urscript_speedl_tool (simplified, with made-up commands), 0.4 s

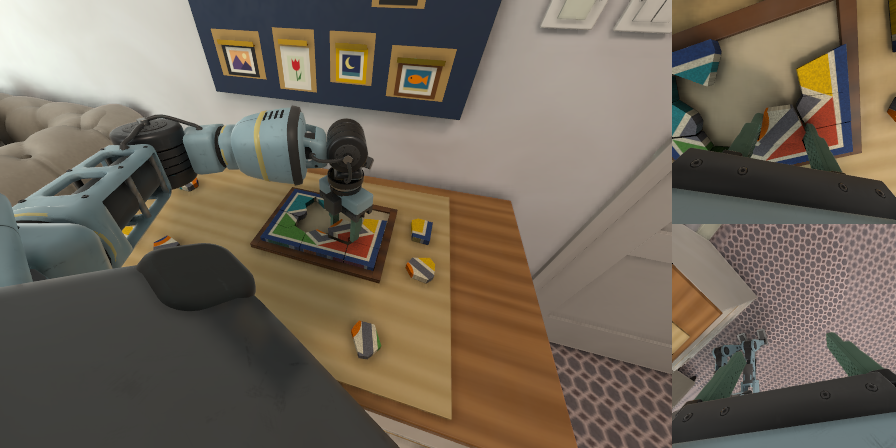R 489 144 -210, 0 100 0, 73 0 -68, 110. L 19 429 407, 1 100 0, 67 0 -74, 55. Base. Head 43 46. Camera 477, 0 71 70, 100 0 0

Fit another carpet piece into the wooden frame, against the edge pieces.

right: speedl(in_tool([0.000, 0.000, 0.000, 0.00, 0.00, 0.00]), a=5)
right: rq_move(0)
left: speedl(in_tool([-0.013, 0.015, 0.005, 0.00, 0.00, 0.00]), a=5)
left: rq_move(132)
set_base([0.000, 0.000, 0.000])
set_head([0.00, 0.00])
